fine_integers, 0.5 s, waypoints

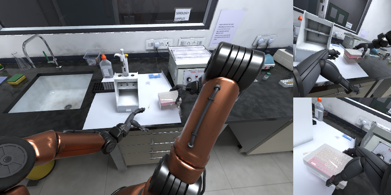R 261 -582 80, 30 35 -89, 76 -65 0, 81, tips 13 -11 103, 18 90 104, 3 89 105, -11 89 102. L 278 -347 88, -59 -74 -32, -75 65 -11, 81, tips 13 19 98, 18 -98 99, 3 -98 100, -11 -99 97. Camera 33 -63 612, 46 -54 -70, -76 -65 0
26116,-58234,8020,-26136,-12002,-6317,8060,1306,-1094,10282,1758,8994,10359,337,8862,10504,-1068,8931,10182,27778,-34680,8754,7467,-18118,6833,8060,1286,1911,9833,1758,-9794,9890,326,-9831,10041,-1063,-9936,9679

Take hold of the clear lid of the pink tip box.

21137,-55300,7033,-26309,-11643,-6326,7247,1105,206,10482,1683,8080,10654,436,8262,10603,-1102,8612,10284,27498,-44887,6039,7169,-18372,6339,8060,1271,1953,9862,1753,-9830,9864,327,-9900,10018,-1068,-9993,9620
